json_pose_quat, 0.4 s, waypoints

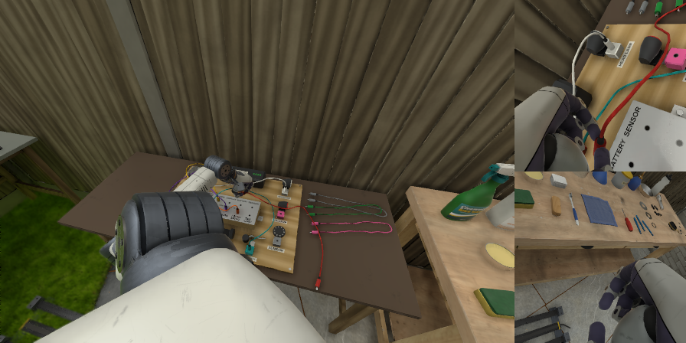R 392 -471 1203, 0 0 -100, 100 0 0, 6, tips 18 32 106, 18 62 108, 7 44 74, -10 40 66, -22 39 59. L 326 564 907, -9 0 -100, -98 -19 9, 2, tips 18 -35 106, 18 -58 108, 6 -45 63, -10 -44 56, -22 -42 50. Base. Head 58 43. Camera 93 70 1558, 38 62 -69, 85 -52 0
{"right": {"position": [0.392, -0.471, 1.203], "rotation": [0.001, -0.708, -0.707, 0.002], "gripper": 0.006, "thumb": [0.018, 0.032, 0.106], "index": [0.018, 0.062, 0.108], "middle": [0.007, 0.044, 0.074], "ring": [-0.010, 0.040, 0.066], "little": [-0.022, 0.039, 0.059]}, "left": {"position": [0.326, 0.564, 0.907], "rotation": [0.028, 0.770, -0.636, -0.036], "gripper": 0.002, "thumb": [0.018, -0.035, 0.106], "index": [0.018, -0.058, 0.108], "middle": [0.006, -0.045, 0.063], "ring": [-0.010, -0.044, 0.056], "little": [-0.022, -0.042, 0.050]}, "base": [0.000, 0.000, 0.000], "head": [1.020, 0.759]}

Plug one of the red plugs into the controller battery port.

{"right": {"position": [0.392, -0.470, 1.203], "rotation": [0.002, -0.707, -0.707, 0.000], "gripper": 0.007, "thumb": [0.018, 0.031, 0.106], "index": [0.018, 0.062, 0.107]}, "left": {"position": [0.320, 0.570, 0.905], "rotation": [0.122, 0.737, -0.659, 0.081], "gripper": 0.000, "thumb": [0.019, -0.048, 0.099], "index": [0.022, -0.045, 0.099], "little": [-0.022, -0.042, 0.051]}, "head": [1.018, 0.759]}
